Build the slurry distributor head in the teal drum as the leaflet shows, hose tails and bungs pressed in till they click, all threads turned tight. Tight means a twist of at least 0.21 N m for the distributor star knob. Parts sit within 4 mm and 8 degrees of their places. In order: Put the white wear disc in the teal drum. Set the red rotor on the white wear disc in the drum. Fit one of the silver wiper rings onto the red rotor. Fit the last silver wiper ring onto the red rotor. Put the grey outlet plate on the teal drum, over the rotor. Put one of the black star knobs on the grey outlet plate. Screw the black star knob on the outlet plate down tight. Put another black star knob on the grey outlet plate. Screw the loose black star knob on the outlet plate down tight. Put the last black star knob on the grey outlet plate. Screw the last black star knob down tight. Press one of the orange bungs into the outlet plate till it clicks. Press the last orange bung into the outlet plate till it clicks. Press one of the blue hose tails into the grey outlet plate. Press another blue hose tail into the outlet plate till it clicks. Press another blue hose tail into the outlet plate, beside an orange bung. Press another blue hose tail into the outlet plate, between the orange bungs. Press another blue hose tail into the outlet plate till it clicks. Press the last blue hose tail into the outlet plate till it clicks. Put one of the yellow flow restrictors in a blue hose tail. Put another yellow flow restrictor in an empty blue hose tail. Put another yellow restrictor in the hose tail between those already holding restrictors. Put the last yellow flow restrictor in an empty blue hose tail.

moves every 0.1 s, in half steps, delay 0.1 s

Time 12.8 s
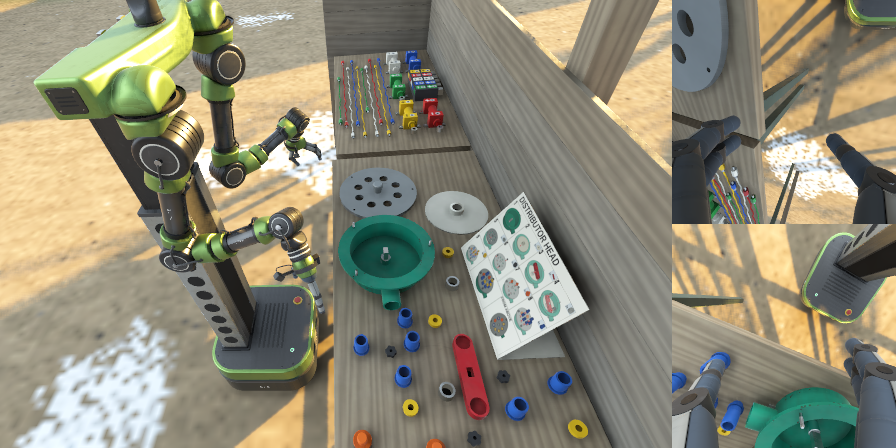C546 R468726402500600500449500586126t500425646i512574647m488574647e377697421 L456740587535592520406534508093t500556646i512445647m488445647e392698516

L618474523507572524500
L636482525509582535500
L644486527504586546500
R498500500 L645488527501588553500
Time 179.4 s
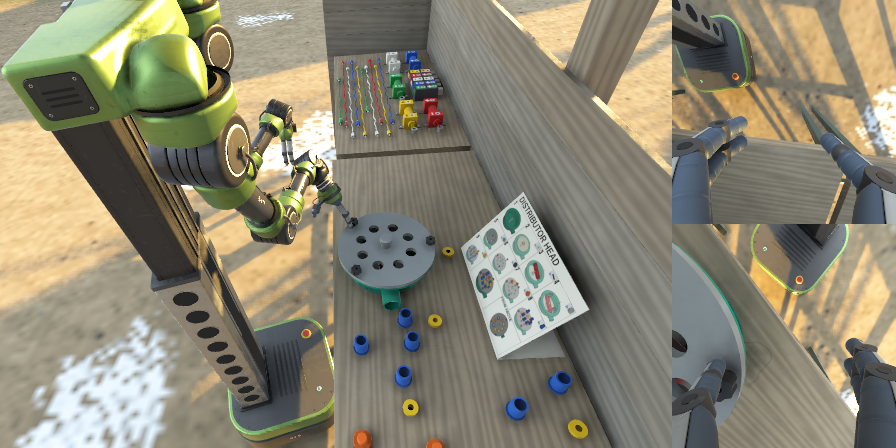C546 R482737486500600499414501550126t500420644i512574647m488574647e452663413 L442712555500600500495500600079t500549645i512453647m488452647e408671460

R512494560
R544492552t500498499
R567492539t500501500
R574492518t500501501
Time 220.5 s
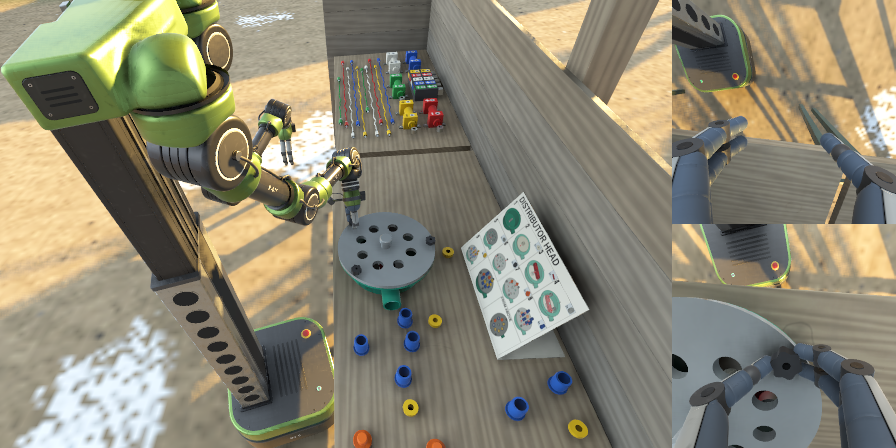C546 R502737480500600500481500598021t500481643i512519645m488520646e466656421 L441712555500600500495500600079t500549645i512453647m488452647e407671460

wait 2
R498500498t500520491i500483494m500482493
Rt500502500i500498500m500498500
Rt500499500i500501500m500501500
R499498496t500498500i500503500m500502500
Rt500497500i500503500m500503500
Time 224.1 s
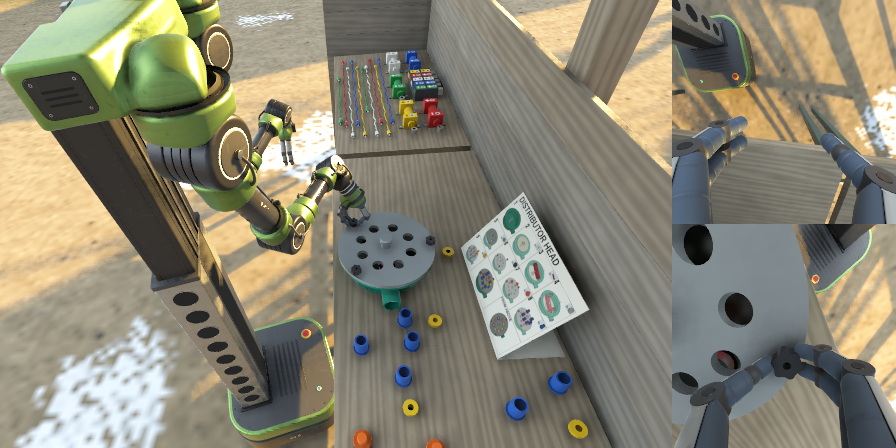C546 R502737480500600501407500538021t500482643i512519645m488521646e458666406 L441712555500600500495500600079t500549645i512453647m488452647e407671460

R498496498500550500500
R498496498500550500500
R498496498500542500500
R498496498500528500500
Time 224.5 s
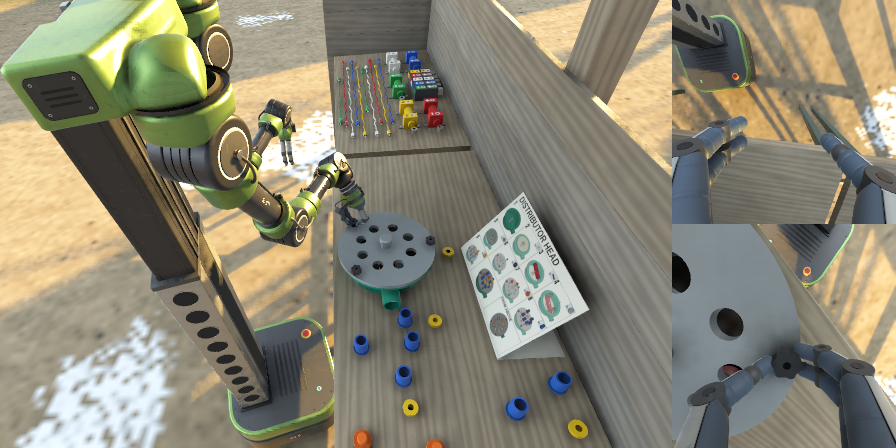C546 R502737480500600501422500562021t500482643i512519645m488521646e460663411 L441712555500600500495500600079t500549645i512453647m488452647e407671460

hold
hold
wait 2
R498498500t500518492i500485495m500483494
Rt500499500i500499500m500499500
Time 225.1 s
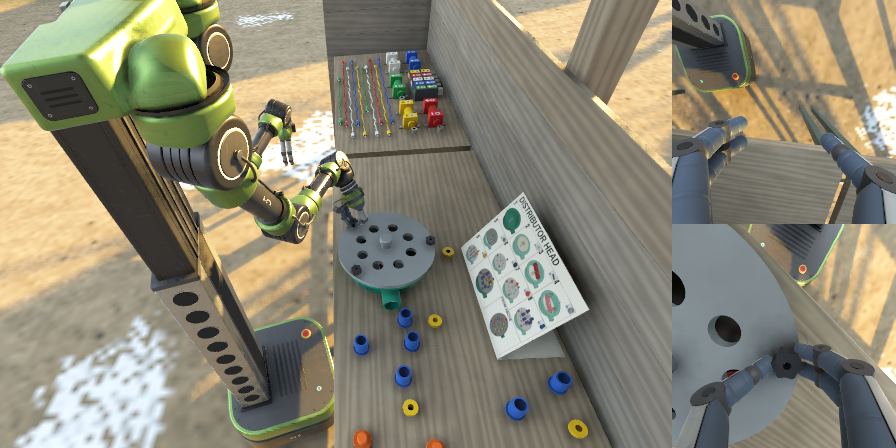C546 R502737480500600501425499566022t500481644i512519646m488521646e460663412 L441712555500600500495500600079t500549645i512453647m488452647e407671460

Rt500499500i500501500m500501500
Rt500498500i500503500m500503500
R500498498t500498500i500504500m500504500
R499494496t500492500i500509500m500508500
R499476494500502500500t500480501i500519500m500516500
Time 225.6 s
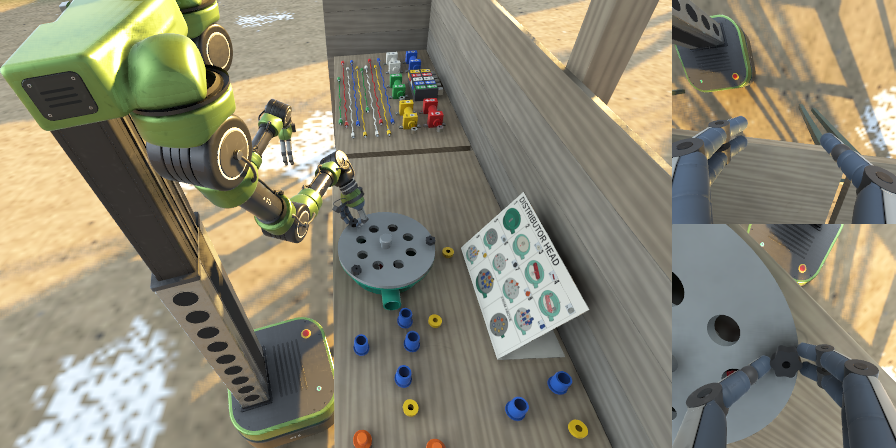C546 R502736480500600501426500567031t500477644i512524646m488526646e460663412 L441712555500600500495500600079t500549645i512453647m488452647e407671460

R499456484500504500500m500515500
R508448446500508500500t500487501i500512500
R512454404500514500500
R519470367500518500500
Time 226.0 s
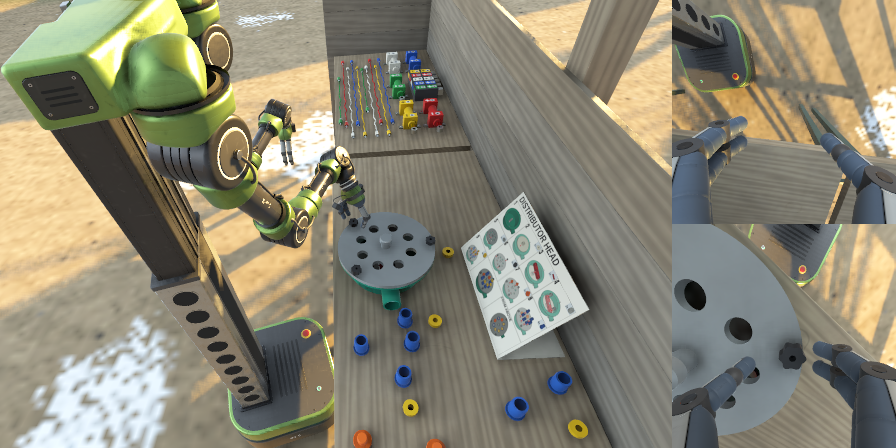C546 R503730474500600501428500570064t500459645i512540646m488540646e459666406 L441712555500600499495501600079t500549645i512453647m488452647e407671460

R523484345500520500500
R525492336498522500500t500499500
R526496334498522500500
R524498333498524500500
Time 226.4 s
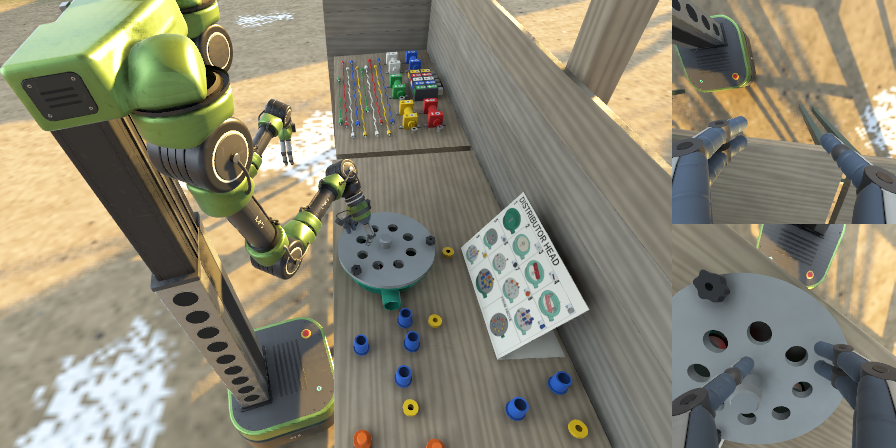C546 R508727449500600501437499578065t500458645i512540646m488540646e454671387 L441712555500600500495500600079t500549645i512453647m488452647e407671460

R524498333498524500500
R524498333498522498500
R524498331498522498500
R522500331498522500500
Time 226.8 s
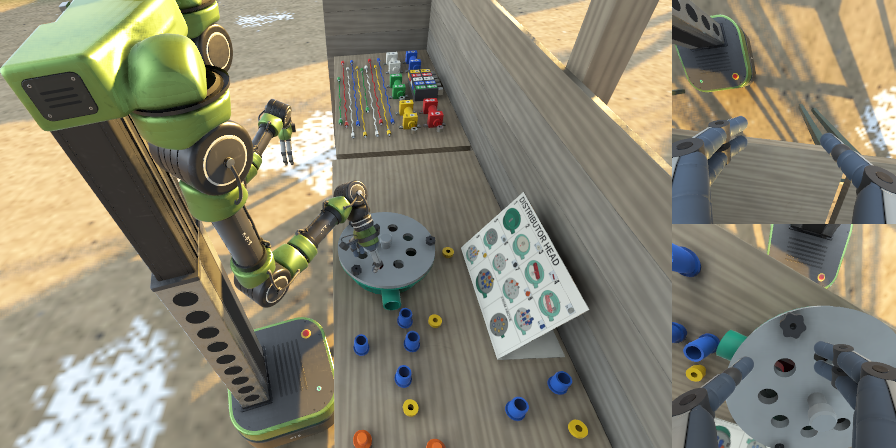C546 R512727422500600501448499585065t500458645i512541646m488540646e446673372 L441712555500600500495500600079t500549645i512453647m488452647e407671460

R518502332498522500500
R508506332498524500500
R500510332498524500500
R487514333498522498500
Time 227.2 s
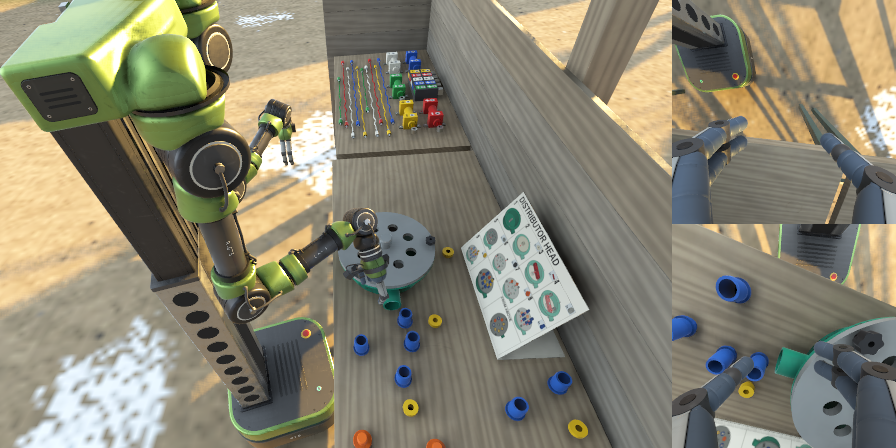C546 R515728395500600501459499591065t500458645i512541646m488540646e435672365 L441712555500600500495500600079t500549645i512453647m488452647e407671460

R479518334498522498500
R470522334496522499500
R468522336496524499500
R466524337498524500500
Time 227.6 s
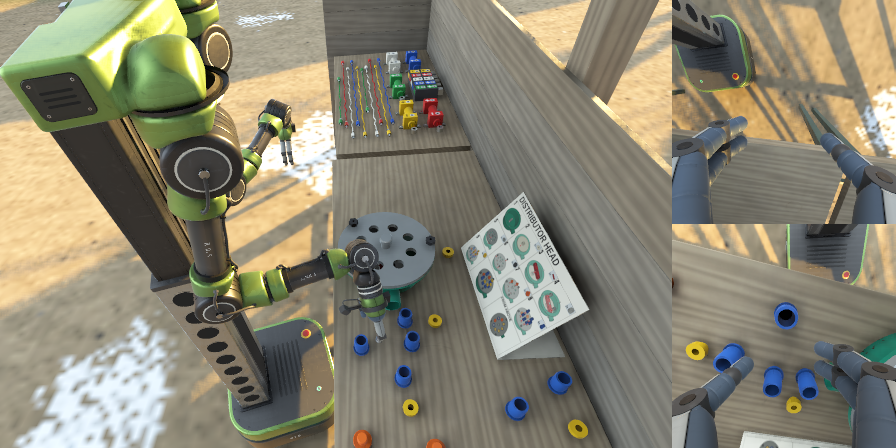C546 R511731369500600501471499596065t500458645i512541646m488540646e422670366 L441712555500600500495500600079t500549645i512453647m488452647e407671460

R466524337498522500500
R466524335498522500500
R466524335496522499500
R466524335496522499500
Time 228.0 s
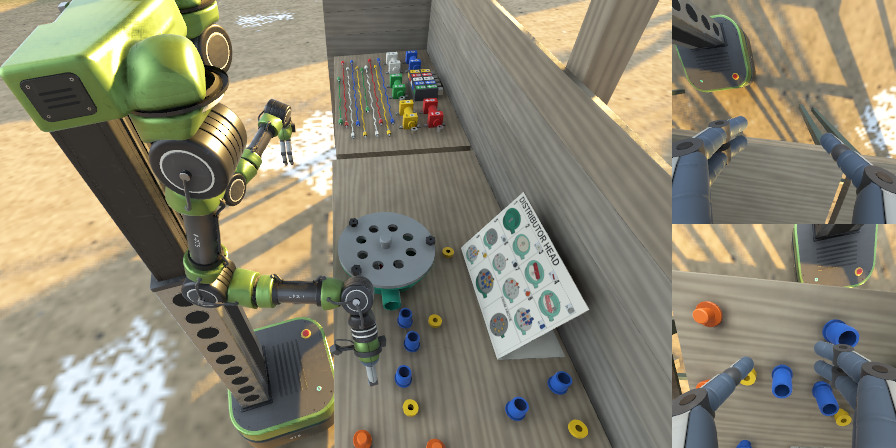C546 R506735343500600501483499599065t500458645i512541646m488540646e419669377 L441712555500600500495500600079t500549645i512453647m488452647e407671460

R467526339496522499500
R470534354498520500500
R475542378498518500500
R483548417498514500500
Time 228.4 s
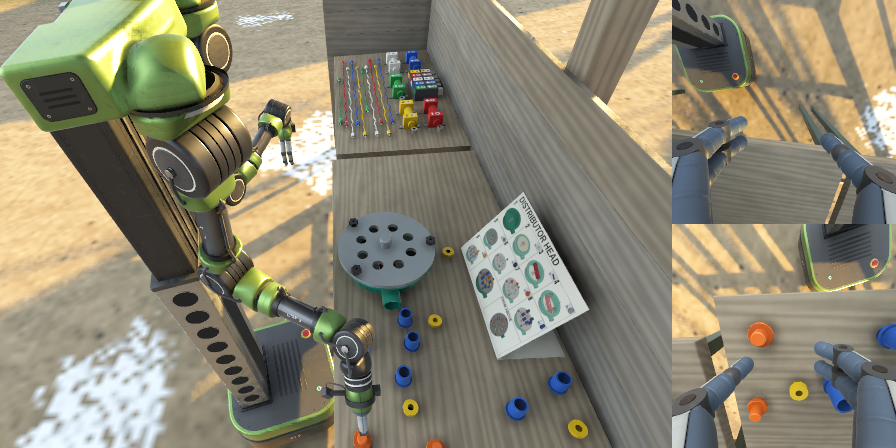C546 R502739322501600501494499600065t500458645i512541646m488540646e426671382 L441712555500600500495500600079t500549645i512453647m488452647e407671460

R492548453
R498536479
hold
hold
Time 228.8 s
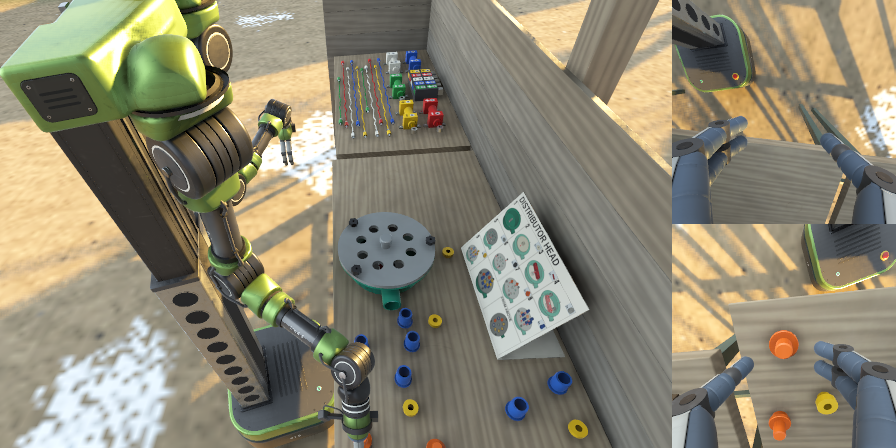C546 R500746314501600500498500600065t500458645i512541646m488540646e432672381 L441712555500600500495500600079t500549645i512453647m488452647e407671460

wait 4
R500500500
R500500502
hold
hold
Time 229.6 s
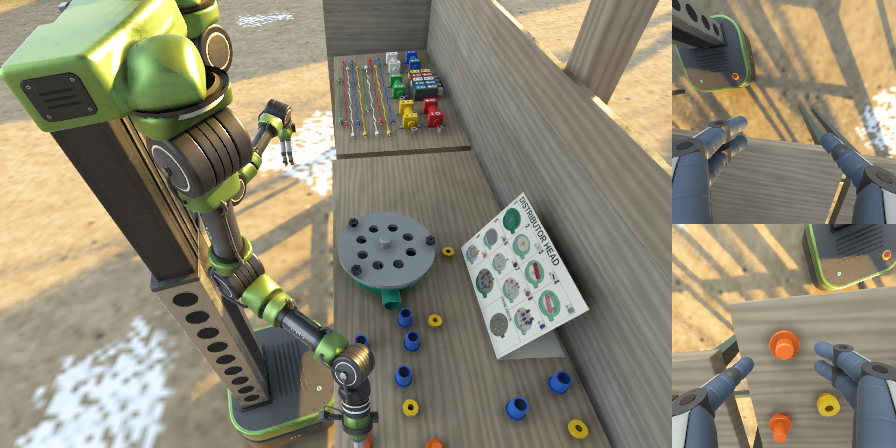C546 R501747313501600500498500600065t500458645i512541646m488540646e432672381 L441712555500600500495500600079t500549645i512453647m488452647e407671460

hold
R502516498t500504500i500496500m500496500
R505532497500498502500t500512500i500488500m500488500
R507546497t500512500
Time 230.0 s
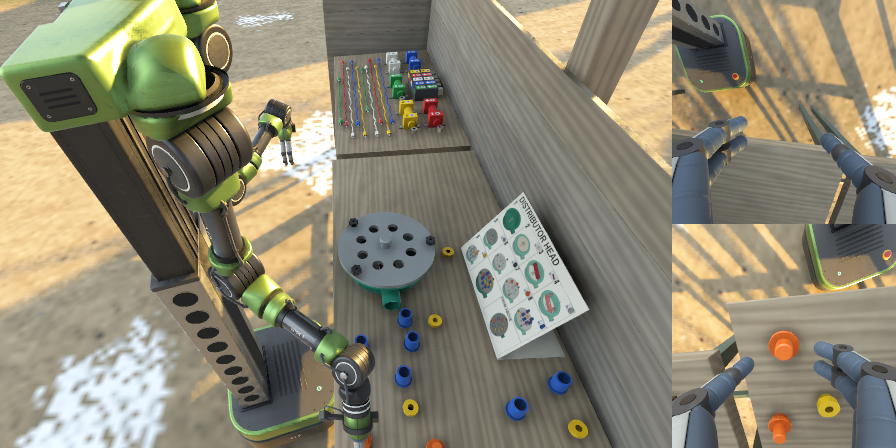C546 R501749314501600500498500600058t500462645i512537646m488537646e433672380 L441712555500600500495500600079t500549645i512453647m488452647e407671460

R505552497t500512500i500488500m500488500
R502544498t500512500i500489500m500488500
R500532500t500512500i500489500m500489500
R500518500t500512500i500489500m500489500
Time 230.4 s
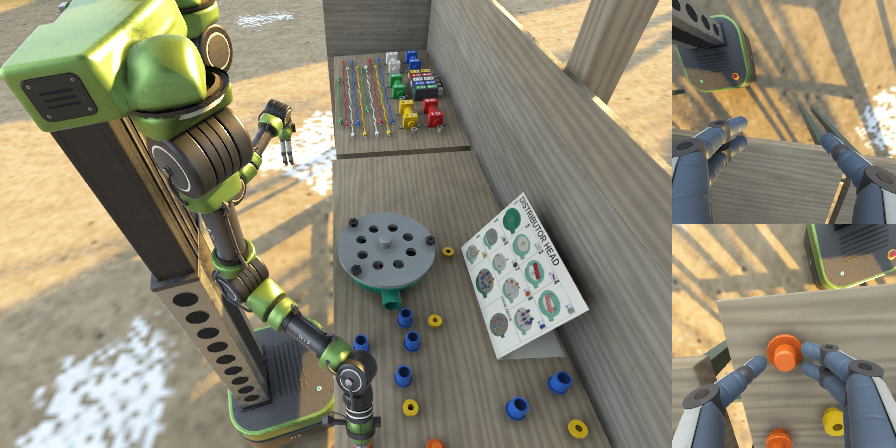C546 R502756313500600500497500600033t500475645i512525646m488524646e435672379 L441712555500600500495500600079t500549645i512453647m488452647e407671460

Rt500510500i500489500m500490500
R498502500t500509497i500494498m500493498
Rt500520490i500486494m500484493
Rt500532480i500477488m500474487
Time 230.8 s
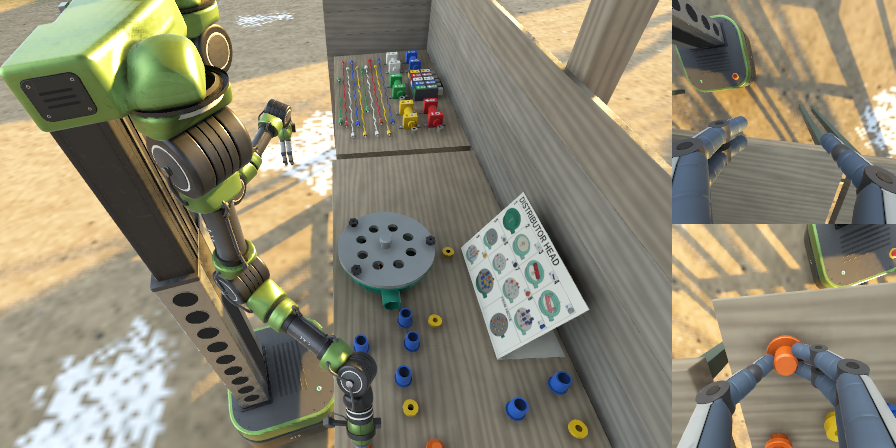C546 R502757313500600500498500600017t500483645i512517646m488518646e436673378 L441712555500600500495500600079t500549645i512453647m488452647e407671460

Rt500534478i500474487m500471485
Rt500531481i500474488
Rt500525487i500478491m500474489
R498486500500498500500t500523489i500480492m500476490
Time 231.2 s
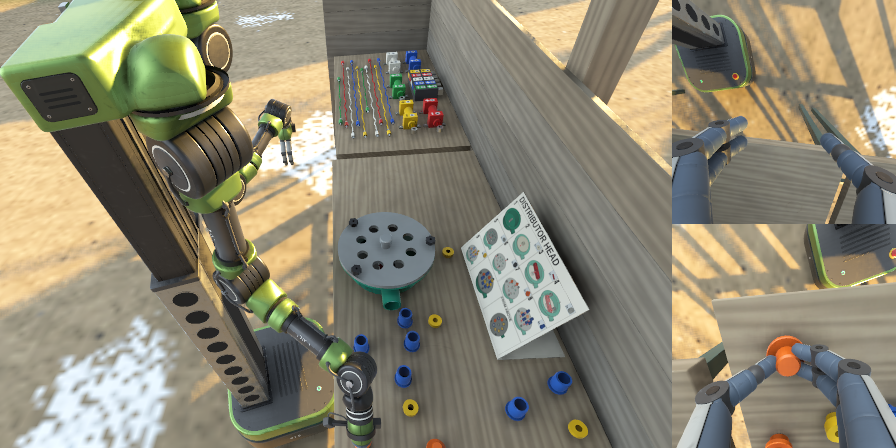C546 R502757313500600500498500600014t500486643i512517646m488518646e436673378 L441712555500600500495500600079t500549645i512453647m488452647e407671460

R498464500
R505436515500494500500t500523488i500479491
R513410546502486500500
R523402583502478500500
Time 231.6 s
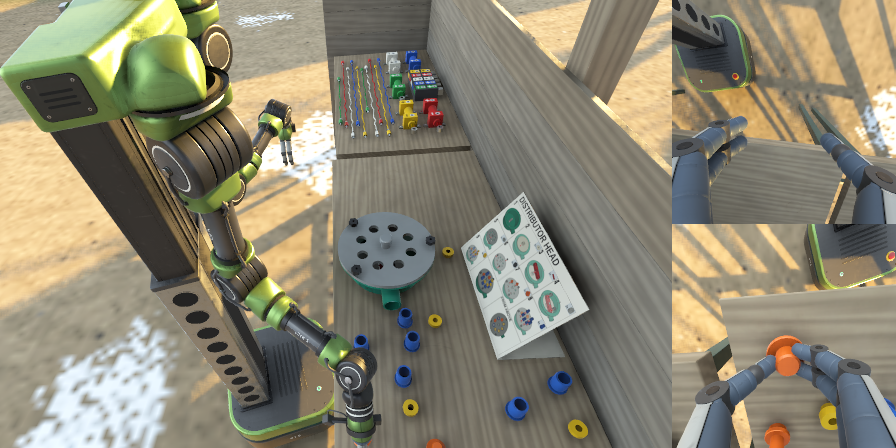C546 R503749315500600500494500600015t500485644i512517646m488518646e433672380 L441712555500600500495500600079t500549645i512453647m488452647e407671460

R534410618504474501500t500525487i500478490m500474488
R541426640504472501500t500528484i500475488m500471486
R545436651504472499500t500532481i500472486m500468484
R546442657504470499500t500533479i500471485m500467483
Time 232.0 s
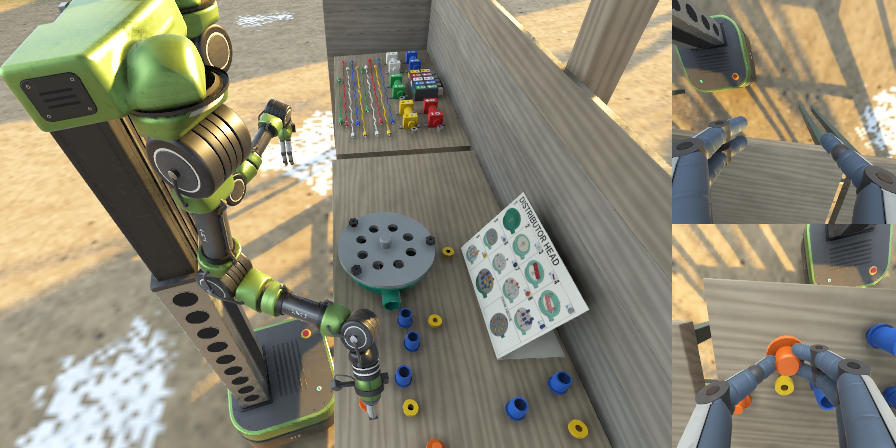C546 R509736336499600501480499598014t500486644i512516646m488518646e424671378 L441712555500600500495500600079t500549645i512453647m488452647e407671460

R547446660506470501500
R547446662506470501500
R547446662506472501500
R547446662506472501500
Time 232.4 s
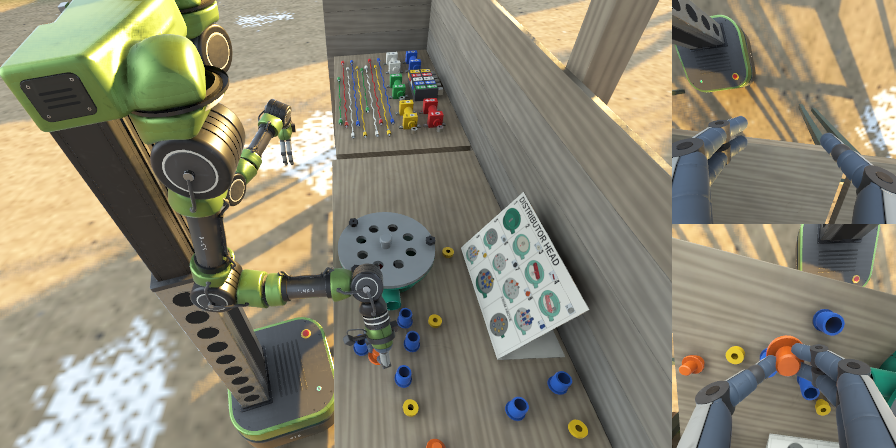C546 R515728358499600502465498594014t500486643i512516646m488518646e423671372 L441712555500600500495500600079t500549645i512453647m488452647e407671460

R546448664506470501500
R540452664504470501500
R531458668504470501500
R520468672504472501500
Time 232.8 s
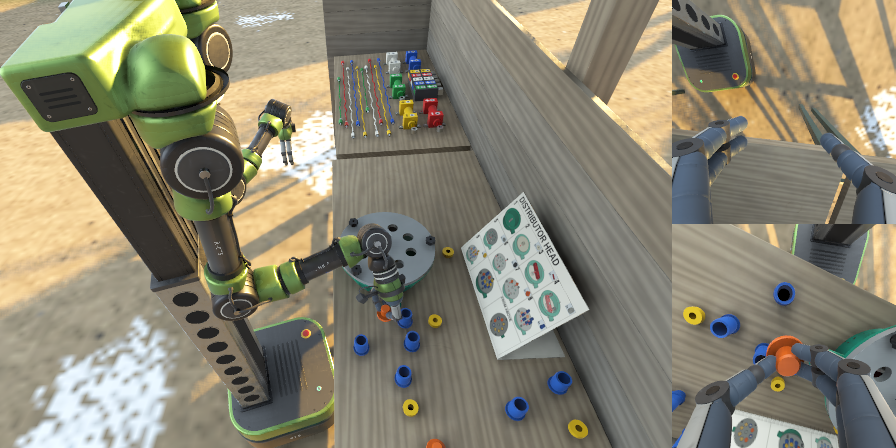C546 R522720384498600503451496587014t500486643i512516645m488518646e433672367 L441712555500600500495500600079t500549645i512453647m488452647e407671460

R509478676504472501500t500532480m500467482
R499488676502470500500
R492494676502470500500
R488496678502470500500
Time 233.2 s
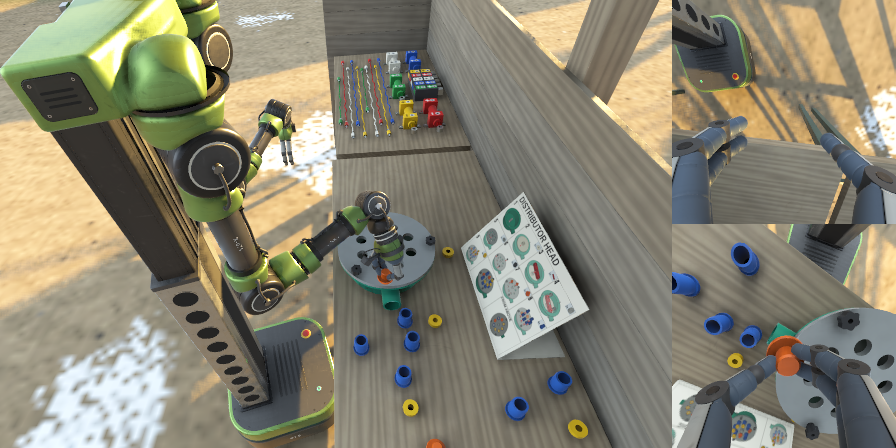C546 R524716412497600503437496578014t500486643i512516645m488518646e445673371 L441712555500600500495500600079t500549645i512453647m488452647e407671460

R488498678502472500500
R486498677502472500500
R486498677502472500500
R486500677502470500500
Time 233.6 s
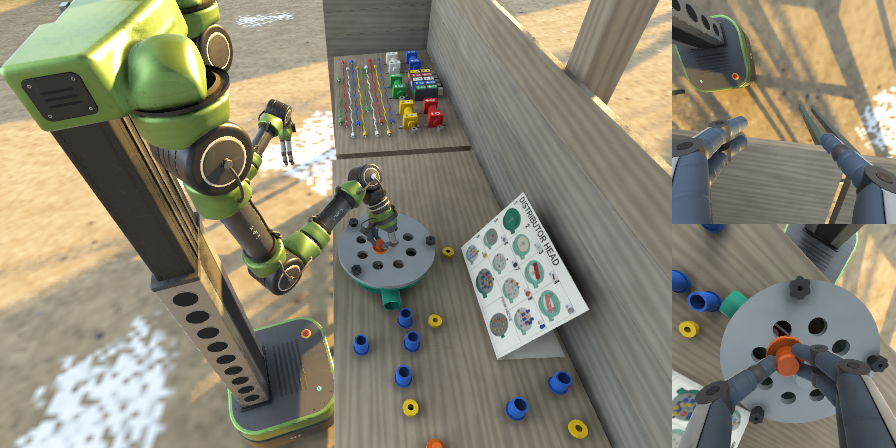C546 R522716443496600502424496565014t500486643i512516645m488518646e458671387 L441712555500600500495500600079t500549645i512453647m488452647e407671460

R485506673502470500500
R487524655502472500500
R488550622502476500500
R492566582502480500500
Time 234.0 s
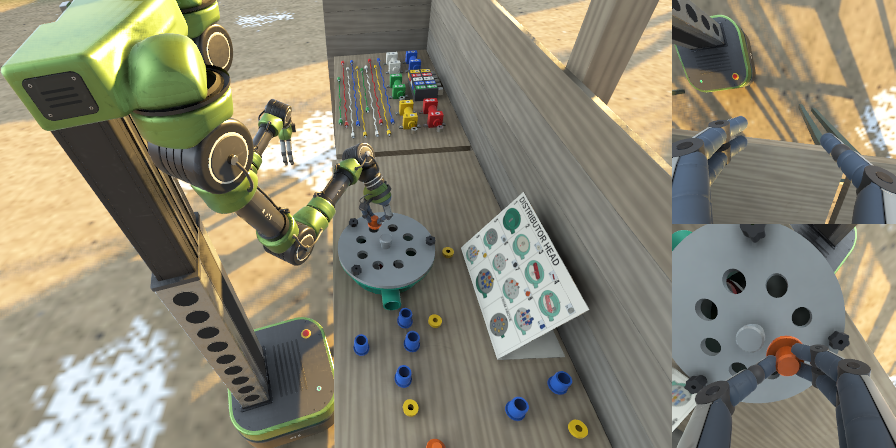C546 R520719467496600502416495554014t500486643i512516645m488518646e463667400 L441712555500600500495500600079t500549645i512453647m488452647e407671460

R495570542502486500500t500532481
R497554516
R498532502502496498500
Rt500530483i500472486m500468483
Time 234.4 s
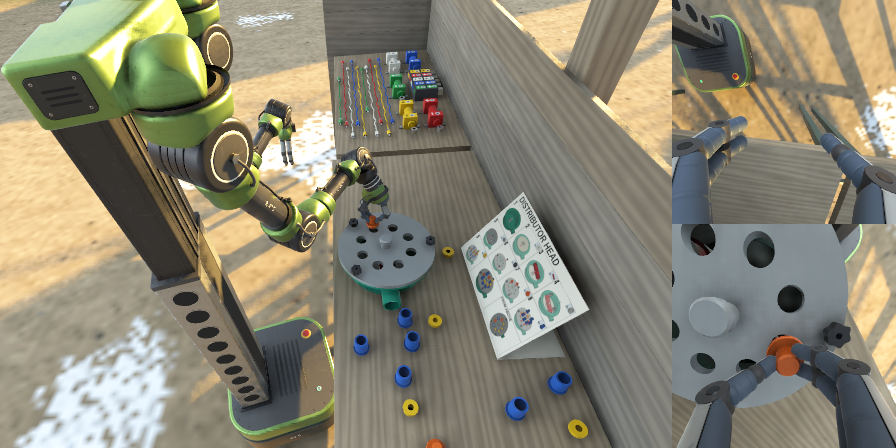C546 R519729475495600502412495547014t500486643i512516645m488518646e465664407 L441712555500600500495500600079t500549645i512453647m488452647e407671460

Rt500525488i500477489m500472486
Rt500521490i500479491m500474488
hold
Rt500522489m500475488
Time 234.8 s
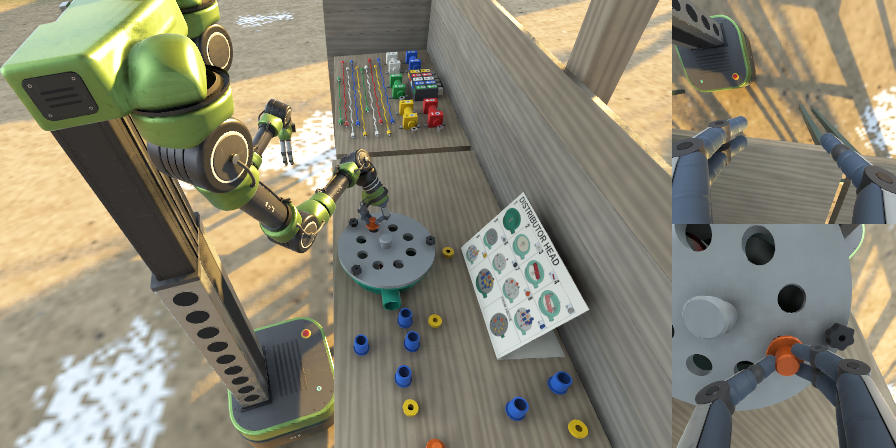C546 R519730475496600502412495547015t500485644i512516645m488517646e465664407 L441712555500600500495500600079t500549645i512453647m488452647e407671460

R503502497502500500500
R503506495
R506510493
R503512495
R501512496
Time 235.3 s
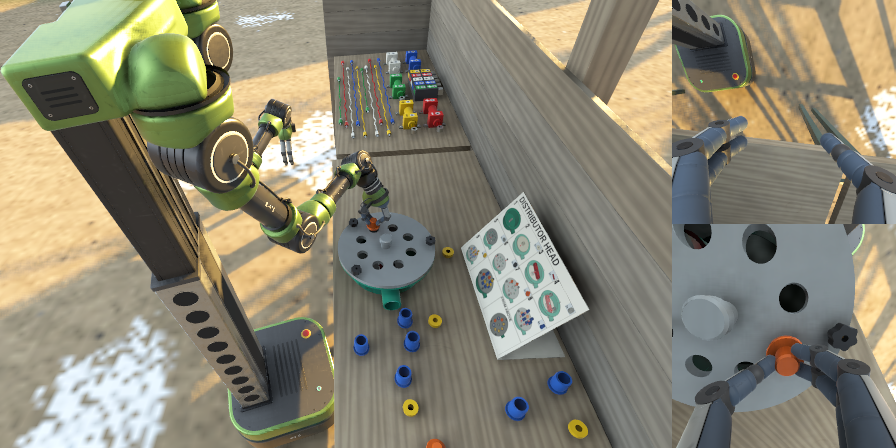C546 R520731474495600503412495547015t500485644i512516645m488517646e465664406 L441712555500600500495500600079t500549645i512453647m488452647e407671460

R500512498
R498514498
R498514498
R498514498
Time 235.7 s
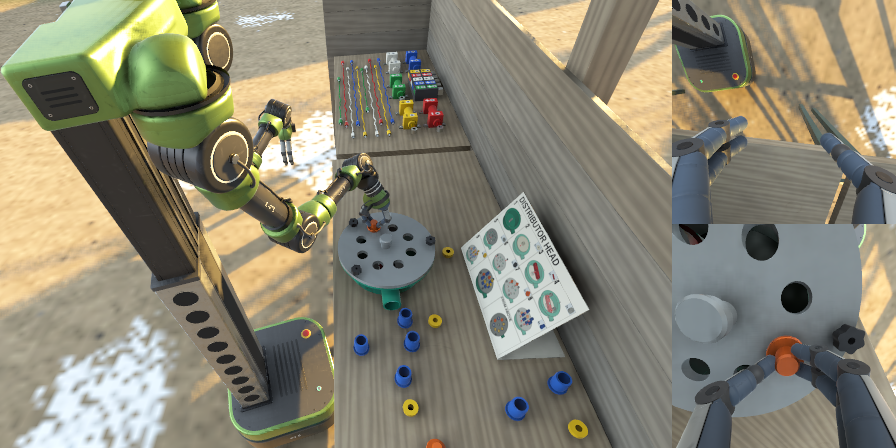C546 R520733474495600503412495547015t500485644i512516645m488517646e465664407 L441712555500600500495500600079t500549645i512453647m488452647e407671460

R498514498t500522490
hold
hold
R499502496t500524488i500478490m500473487
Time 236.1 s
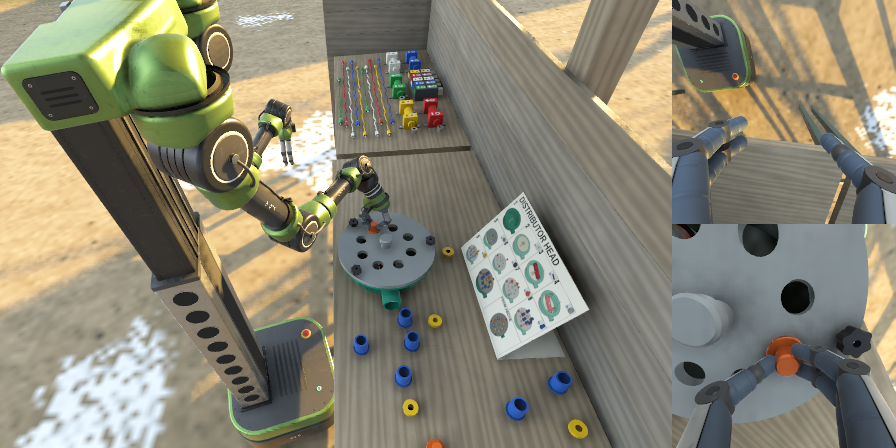C546 R520735474495600503412495547015t500485644i512516645m488517646e466664407 L441712555500600500495500600079t500549645i512453647m488452647e407671460

Rt500528486i500475488m500471485
Rt500531482i500473486m500468482
Rt500532481i500471485m500467481
R499506496
R499516496
R499522496
R499528496
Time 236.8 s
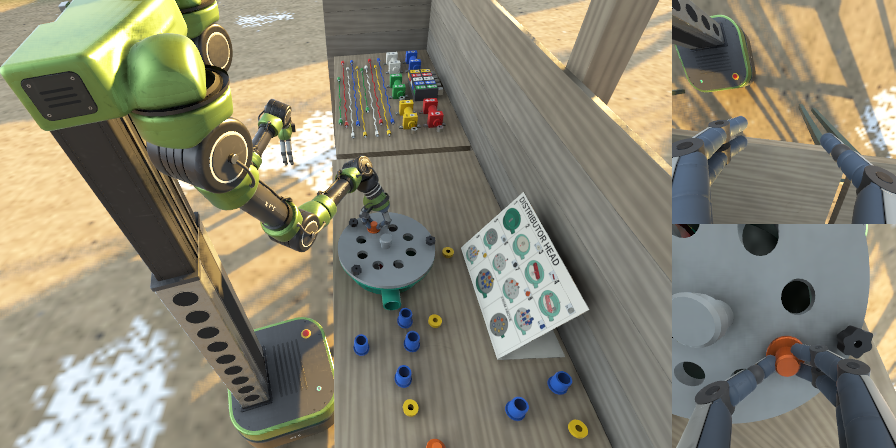C546 R520736474496600503412495547014t500485643i512516645m488517645e466664407 L441712555500600500495500600079t500549645i512453647m488452647e407671460

R499530496t500534478i500473486m500470485
R499530496
R499524496
R497516495
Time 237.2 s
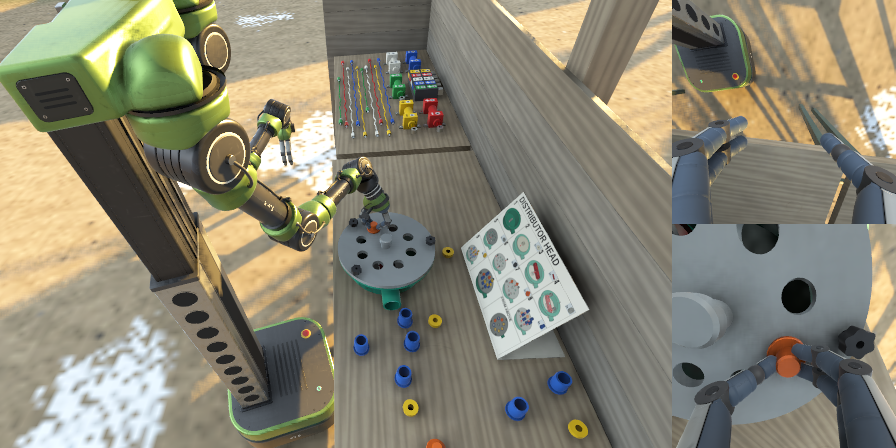C546 R521736474496600504412495547014t500486642i512517644m488518645e466663408 L441712555500600500495500600079t500549645i512453647m488452647e407671460

R497506495
R497500495
R497496495
hold
